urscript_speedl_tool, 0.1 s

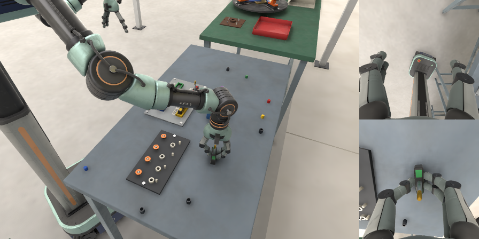R 121 661 500, 0 100 0, 98 0 -17, 15, tips 0 -16 146, 12 16 147, -12 16 147. L -354 518 1249, 0 100 0, 87 0 -50, 126, tips 0 75 145, 12 -74 147, -12 -74 147. Base. Camera 1512, 0 70 71, 100 0 0

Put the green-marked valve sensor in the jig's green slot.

speedl(in_tool([0.000, 0.002, -0.009, 0.00, 0.00, 0.00]), a=5) # right
rq_move(255) # right
set_thumb([0.000, 0.035, -0.012]) # right
set_index([0.000, -0.027, -0.007]) # right
set_middle([0.000, -0.026, -0.003]) # right
speedl(in_tool([0.000, 0.000, 0.000, 0.00, 0.00, 0.00]), a=5) # left
rq_move(0) # left
set_thumb([0.000, 0.000, 0.000]) # left
set_index([0.000, 0.000, 0.000]) # left
set_middle([0.000, 0.000, 0.000]) # left
set_base([0.000, 0.000, 0.00])
